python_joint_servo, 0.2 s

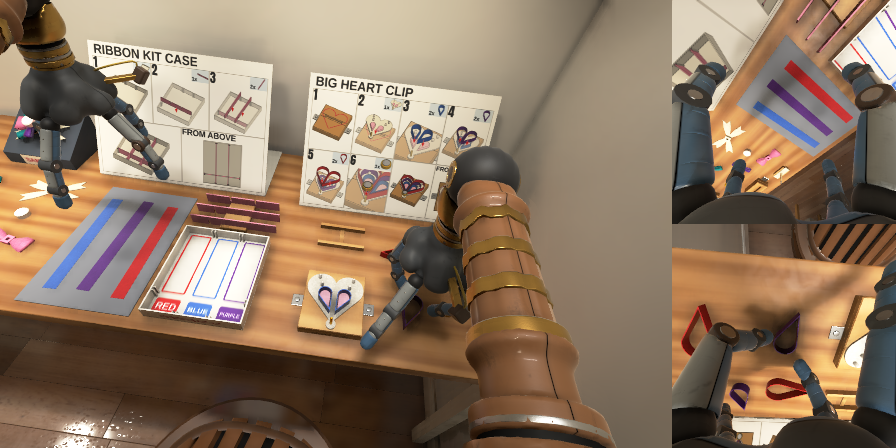R joints -19 -18 19 106 6 -89 -54, 402 -288 45, 0 0 -100, 59 81 0, 50, tips 0 -35 179, 144 0 159, 0 34 179, -145 0 158. L joints 0 -5 13 111 1 -106 77, 479 341 159, 0 0 -100, 0 -100 0, 195, tips 0 110 179, 110 0 179, 0 -110 179, -110 0 179. Torso joints 638. Camera 67 -150 569, 67 7 -74, 19 -98 8
right.servo_j([-0.330, -0.314, 0.338, 1.846, 0.104, -1.551, -0.935])
right.gripper.move(0.050)
right.move_thumb(0.000, -0.035, 0.179)
right.move_index(0.144, 0.000, 0.159)
right.move_middle(0.000, 0.034, 0.179)
right.move_ring(-0.145, 0.000, 0.158)
left.servo_j([-0.005, -0.091, 0.232, 1.943, 0.021, -1.854, 1.351])
left.gripper.move(0.195)
left.move_thumb(0.000, 0.110, 0.179)
left.move_index(0.110, 0.000, 0.179)
left.move_middle(0.000, -0.110, 0.179)
left.move_ring(-0.110, 0.000, 0.179)
torso.move(0.638)

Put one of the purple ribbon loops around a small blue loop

right.servo_j([-0.330, -0.309, 0.336, 1.798, 0.102, -1.506, -0.938])
right.move_index(0.147, 0.000, 0.157)
right.move_middle(0.000, 0.035, 0.179)
